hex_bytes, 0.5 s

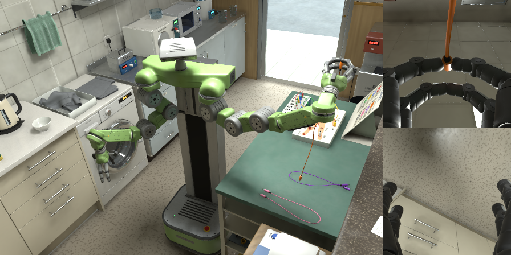R -600 1293 1464, 4 100 0, 2 0 -100, 126, tips 18 -74 147, 18 74 147, -18 74 147, -18 -74 147. L 538 621 1256, 48 -38 79, -86 0 52, 6, tips 19 11 131, 18 -11 130, -18 -4 132, -18 6 131. Base. Camera 2111, -5 57 82, 100 9 0

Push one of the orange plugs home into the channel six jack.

8008008008008008000008008008008008008008008008008008008007FE81380B800800800FFF80082680D80D7CD81A8007CD82680083381A800800800
